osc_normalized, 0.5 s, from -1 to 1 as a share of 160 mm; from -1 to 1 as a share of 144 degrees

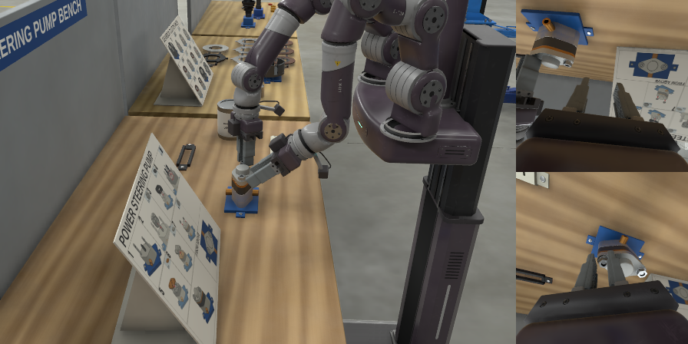R 446 73 104, 1 1 -100, -49 87 1, 22. L 414 247 148, 75 -13 -65, 17 99 0, 45. Base. Camera 394 1339 729, 1 -89 -46, -100 -3 2

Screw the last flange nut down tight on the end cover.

[0.029, -0.019, 0.001, -0.004, -0.002, 0.327, 0.53, -0.003, 0.000, 0.001, 0.000, 0.000, 0.000, 0.03, 0.000, 0.000, 0.000]
